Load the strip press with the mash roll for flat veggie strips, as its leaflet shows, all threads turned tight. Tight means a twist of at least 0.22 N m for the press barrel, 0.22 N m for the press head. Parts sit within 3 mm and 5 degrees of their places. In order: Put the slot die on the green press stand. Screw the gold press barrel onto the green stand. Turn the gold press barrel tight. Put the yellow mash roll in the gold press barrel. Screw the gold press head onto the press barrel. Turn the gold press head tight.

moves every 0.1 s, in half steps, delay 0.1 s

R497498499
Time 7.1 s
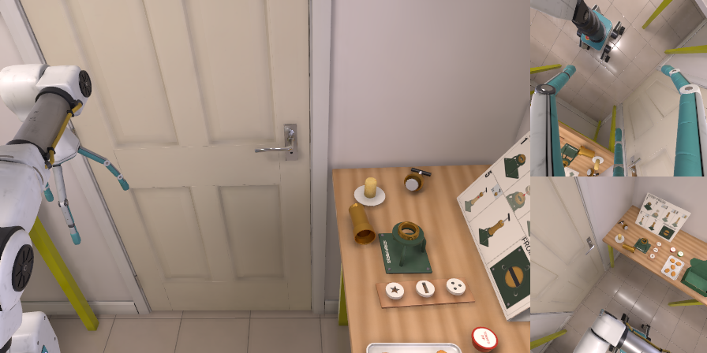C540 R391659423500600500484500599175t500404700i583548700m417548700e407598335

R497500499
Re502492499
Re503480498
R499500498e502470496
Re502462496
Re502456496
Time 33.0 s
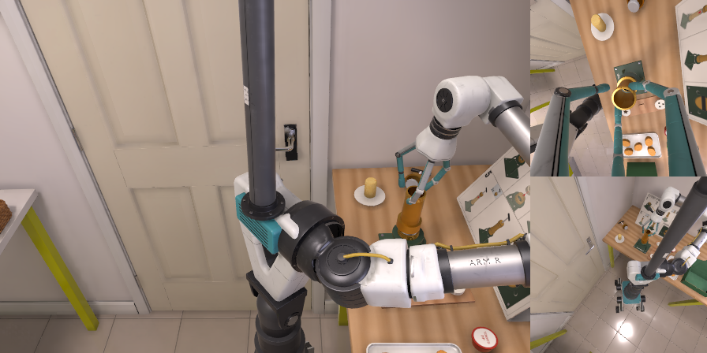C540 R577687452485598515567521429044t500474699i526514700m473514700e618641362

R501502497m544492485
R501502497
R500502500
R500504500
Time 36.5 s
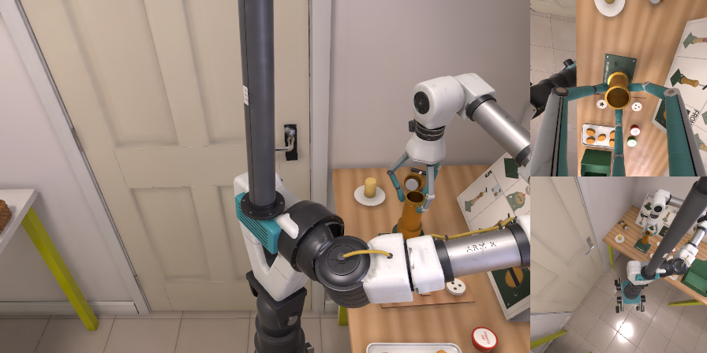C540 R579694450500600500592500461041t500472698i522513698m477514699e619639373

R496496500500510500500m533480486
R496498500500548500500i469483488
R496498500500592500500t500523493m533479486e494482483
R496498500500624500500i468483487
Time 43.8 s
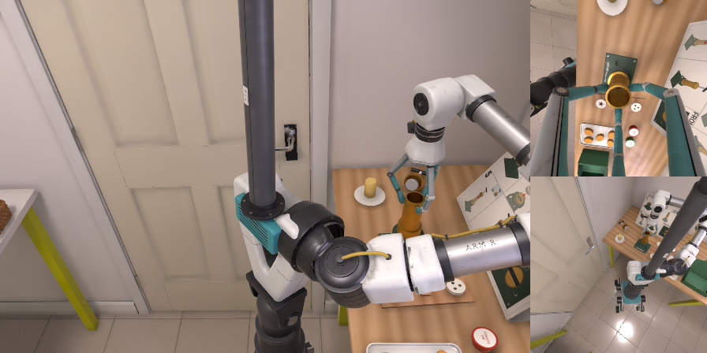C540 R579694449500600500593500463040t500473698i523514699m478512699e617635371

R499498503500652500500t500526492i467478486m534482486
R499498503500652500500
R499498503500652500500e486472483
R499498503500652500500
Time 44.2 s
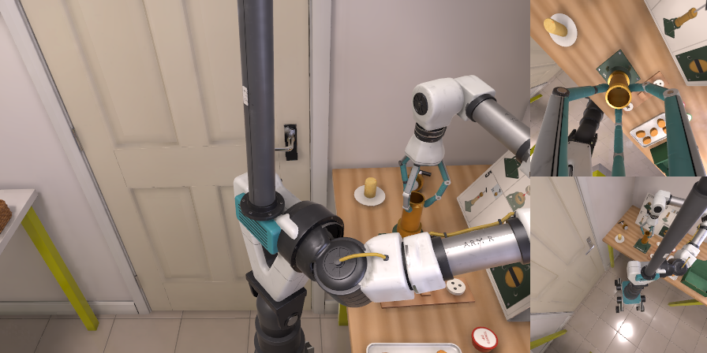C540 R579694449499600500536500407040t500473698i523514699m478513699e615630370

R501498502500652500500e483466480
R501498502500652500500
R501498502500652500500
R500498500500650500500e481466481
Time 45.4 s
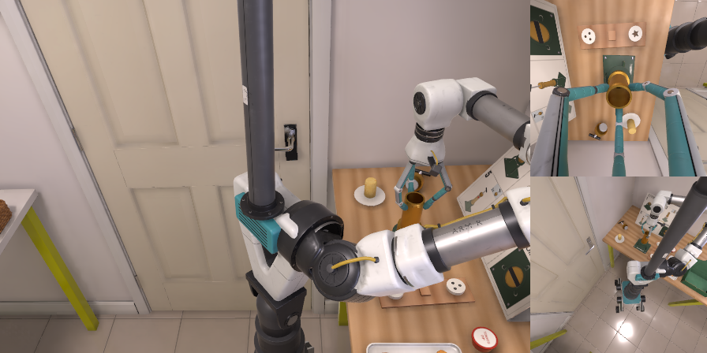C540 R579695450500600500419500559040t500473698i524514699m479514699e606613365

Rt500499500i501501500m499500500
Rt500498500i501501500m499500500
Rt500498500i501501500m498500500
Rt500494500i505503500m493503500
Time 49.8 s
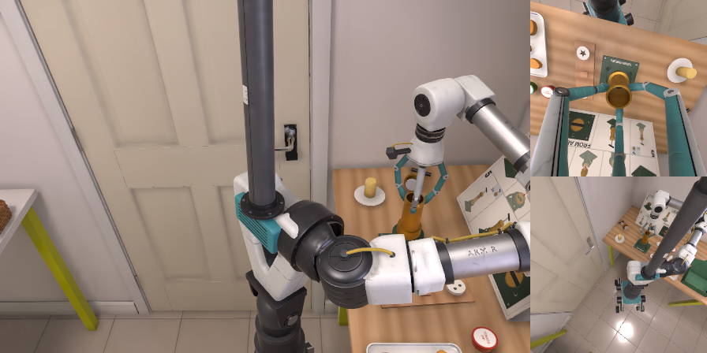C540 R579695449499600500542500591040t500474699i524513699m479514699e620645375

R497498502500648500500
R498498501500650500500i466481486e490468478
R498498501500652500500
R498498501500652500500
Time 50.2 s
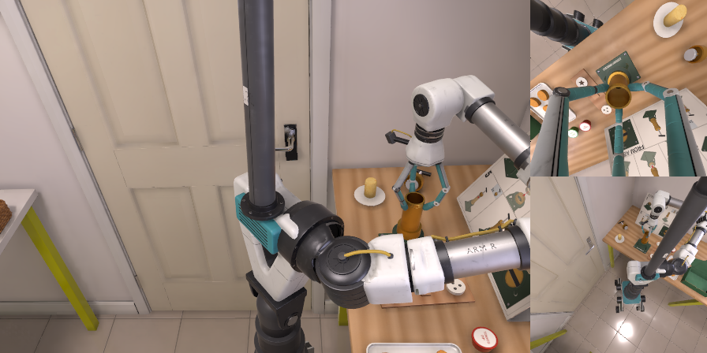C540 R579695449500600500594500534040t500473699i523513699m478514699e619641373

R498498501500652500500e490472480
R498498501500652500500
R498498501500652500500
R498498501500652500500i468479486m531478486e488470482
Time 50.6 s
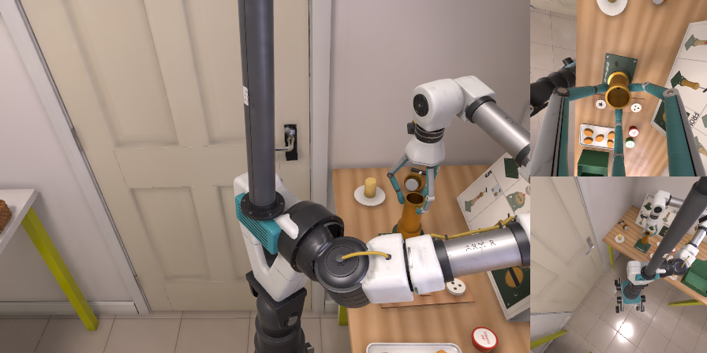C540 R579695449500600500589500454040t500473699i522514699m477513699e618636371

R498498501500652500500
R498498501500652500500
R498498501500652500500e486470483
R498498501500650500500
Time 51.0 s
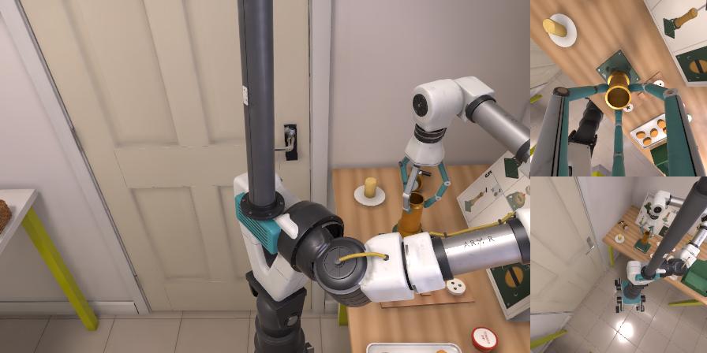C540 R579695449500600500526500403040t500473699i522514699m477513699e616631370

R498498501500650500500
R498498501500652500500e485470484
R499498503500652500500
R498498501500652500500e480464484
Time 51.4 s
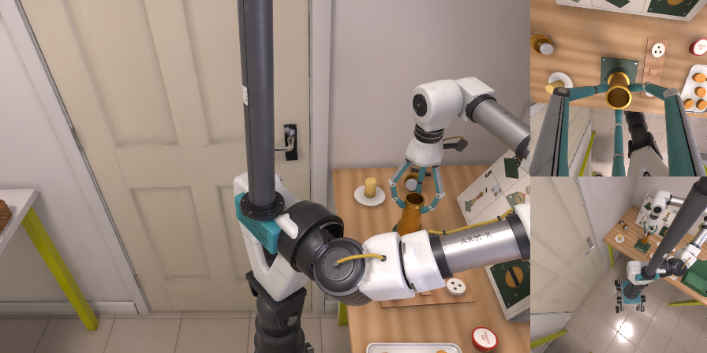C540 R579695449500600500447500415040t500474699i522514699m477513699e613626368

R498498501500652500500i469478486m532478485
R498498501500652500500
R498498501500652500500e478464488
R498498501500650500500
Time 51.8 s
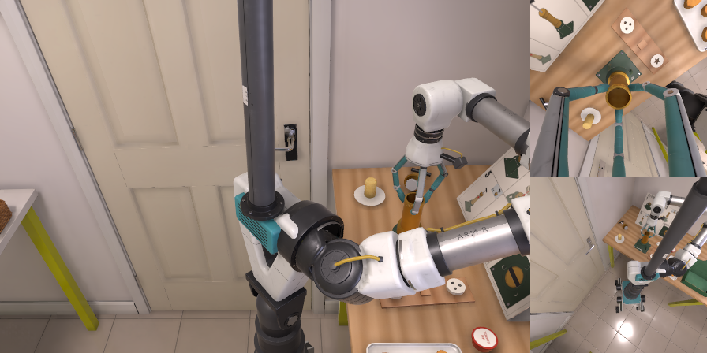C540 R579695450500600500402500482040t500474698i523514699m477514699e610620367

R498498501500650500500
R498498501500642500500t500519495i477484492m522483491e474462488
R500498500500608500500t500506498i493495498m506495498
R498498501500568500500t500499500i500501500m499500500
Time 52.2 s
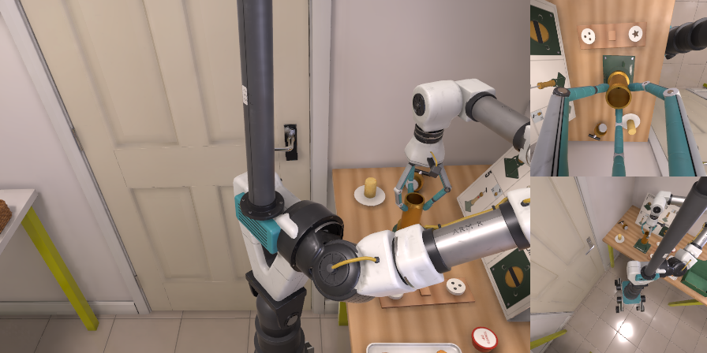C540 R579695450500600500419500559040t500473699i523513699m478514699e606613366

R497498499500534500500t500499500i500501500m498500500
Rt500498500i501501500m498500500
Rt500498500i501501500m498500500
Rt500494500i504503500m494503500
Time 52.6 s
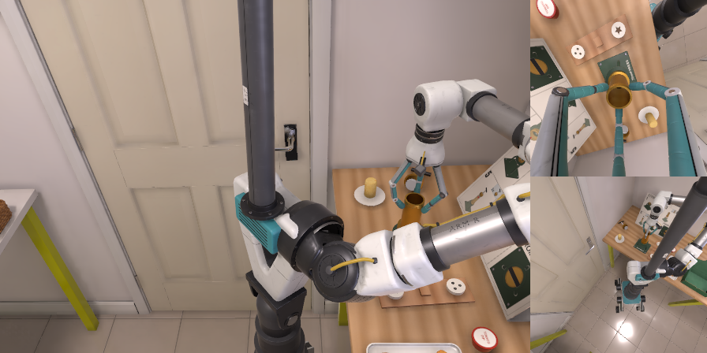C540 R579695450500600500440500580045t500471699i526515699m475515699e604611365

Ri505503500
Rt500496501i504502500
hold
hold
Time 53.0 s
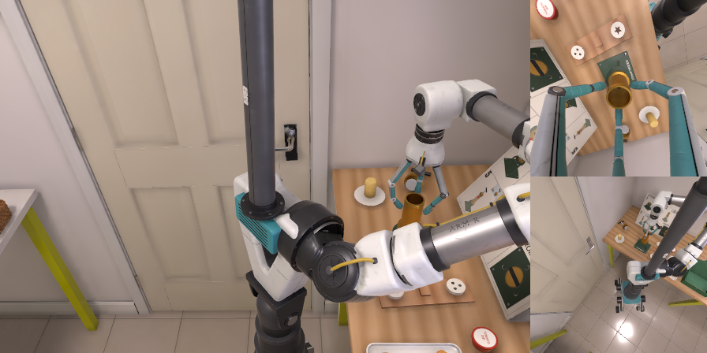C540 R579695450500600500441500581058t500465699i530518699m470518699e604611365

R498498501500470500500
R498498501500426500500
R498498501500386500500
R497498499500362500500e526540500
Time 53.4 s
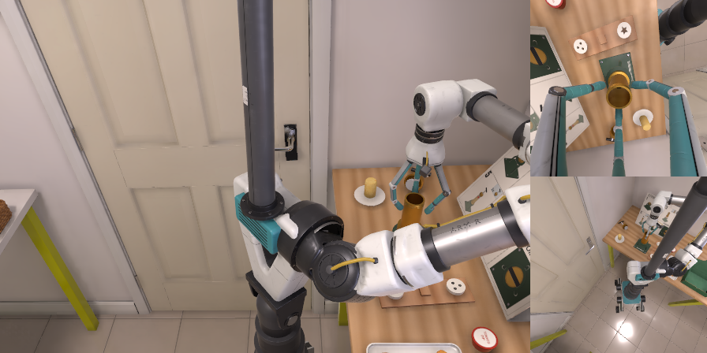C540 R579695450500600500425499566058t500465700i531518699m470518699e605612365

R496498500500352500500
R496498500502350499500
R497498502502348499500
R498498501502348499500e520540501
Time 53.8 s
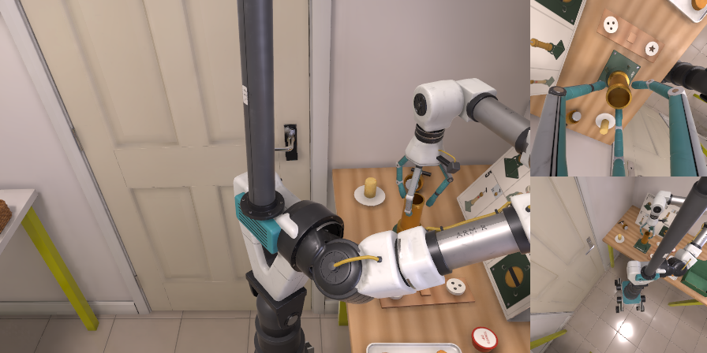C540 R579695450499600500400499492058t500465700i531518699m470518699e609618366

R498498501499348498500
R496498500501348497500
R496498500502348499500e517538501
R496498500500348500500
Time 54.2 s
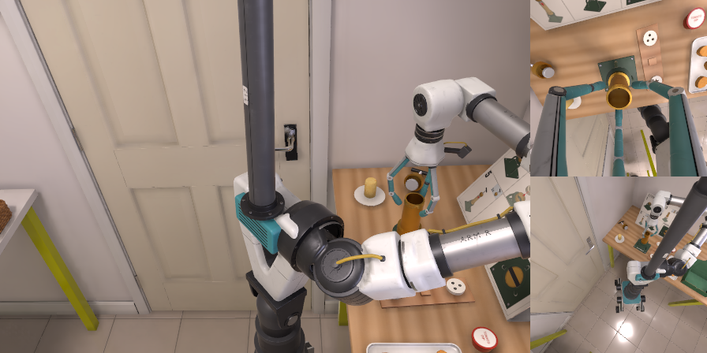C540 R579695450500600500439500421058t500465700i531518699m470518699e613624368

R497498499500348500500
R498498501500348500500e516536502
R498498501500348500500
R497498499502348499500
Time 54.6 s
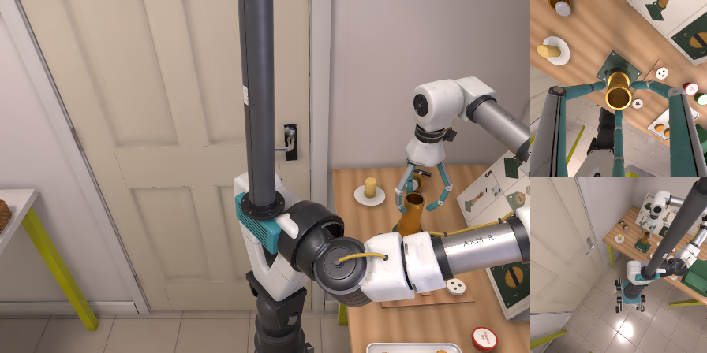C540 R579695450499600500517500401058t500465700i531518699m470518699e615630369

R496498500502346499500
R496498500502346499500e510534505
R496498500500348500500
R497498499500348500500
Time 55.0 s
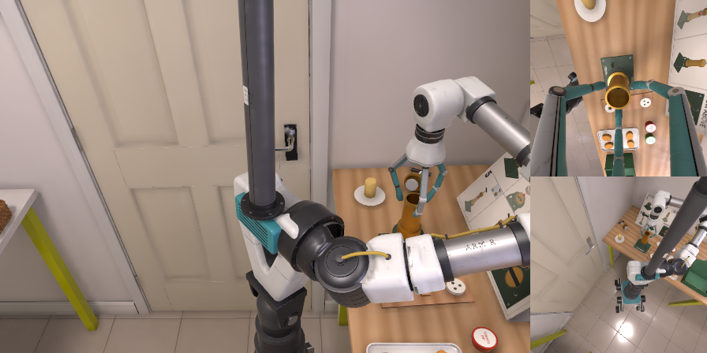C540 R579695450500600500585501447058t500465700i531518699m470518699e617635371

R497498499500348500500e509532503
R498498501500348500500
R497498502502348499500
R497498502502348499500t500501500e507532507
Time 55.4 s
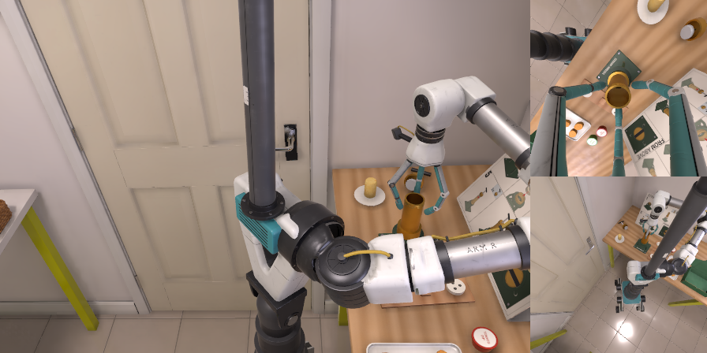C540 R579695449499600500596501527058t500465700i531518699m470518699e619640372

R496498500502346499500t500505500i496498500m504498500
R496498500499348498500t500505500
R496498500499376498500t500505500i496498500m504498500e507522503
R497500502499422498500t500505500i496498500m503497500
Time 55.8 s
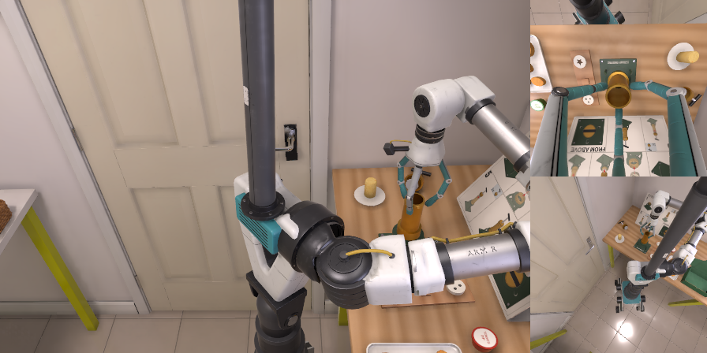C540 R579695450499600500546500589050t500469700i527516699m473516699e620645374

R497498499500462500500t500505500i496498500m503497500
Rt500500499i496497500m503498500
R498498501i501500500m504498500
Rt500503499i499498499m501500500
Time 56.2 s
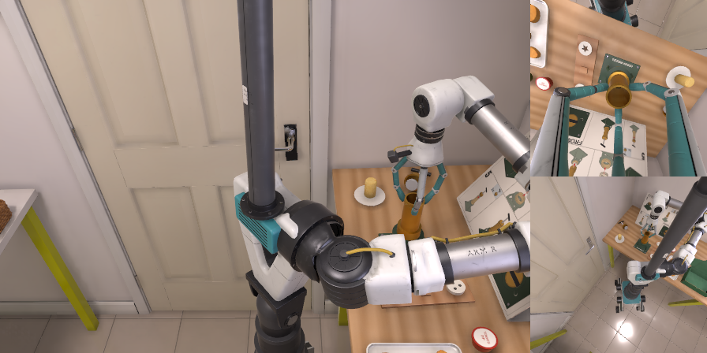C540 R579695450499600500522500597045t500471699i525515700m476514699e621646375

Rt500514497i485491495m514492496
R496498500500528500500t500524493i472483490m526485490
R496498500500574500500t500530491i465479486m534481486
R496498500500614500500
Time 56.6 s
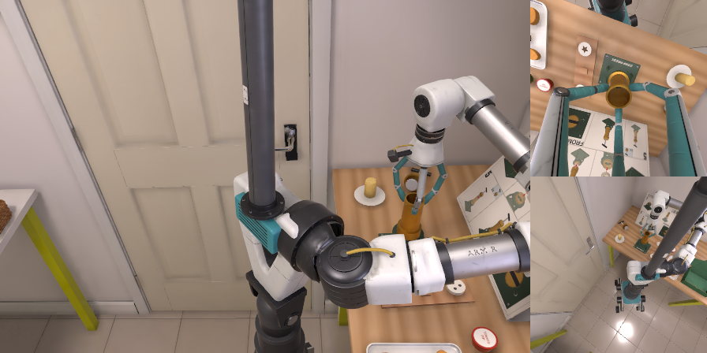C540 R579695449499600500529500596040t500473699i524514699m478513699e621646375

R497498502499638498500t500528491e495476482
R497498502499648498500m532480486
R497498502500652500500
R498498504500652500500e493474478
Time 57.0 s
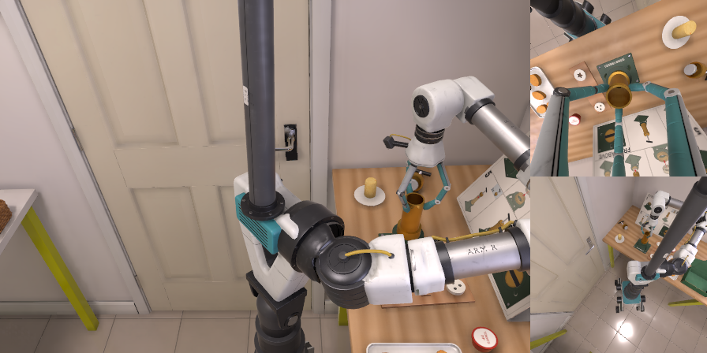C540 R579695449500600500579500561040t500474699i524515699m479513699e620643374

R498498504500652500500
R498498504500652500500e488466482
R498498504500652500500
R499498503500652500500
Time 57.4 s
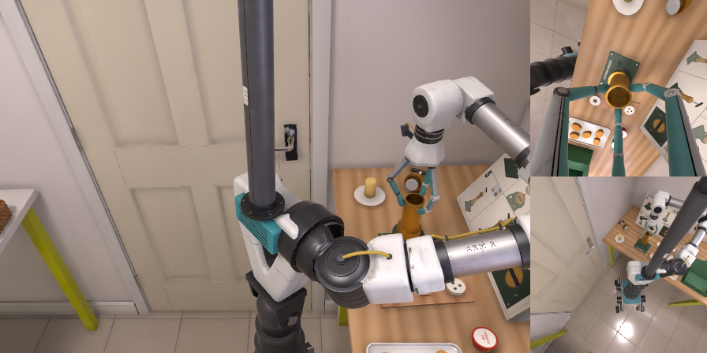C540 R579696449500600500596500472040t500474699i523515699m478512699e618638372

R499498503500652500500e490474480
R499498503500654500500
R499498503500654500500m534482486e486466478
R501498502500654500500
